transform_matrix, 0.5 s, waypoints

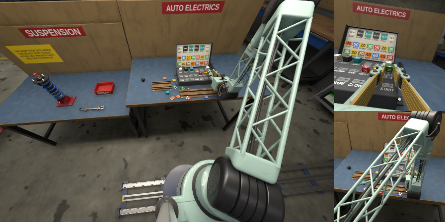R 894 -291 943, 98 0 -17, 0 -100 0, 28. Base. Camera 51 203 1585, 57 -5 -82, -9 -100 0
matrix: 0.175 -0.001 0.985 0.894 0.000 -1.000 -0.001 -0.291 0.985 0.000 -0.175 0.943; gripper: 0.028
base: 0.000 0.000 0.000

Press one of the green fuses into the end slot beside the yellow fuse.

matrix: 0.175 0.000 0.985 0.894 -0.003 -1.000 0.000 -0.291 0.985 -0.003 -0.175 0.933; gripper: 0.018
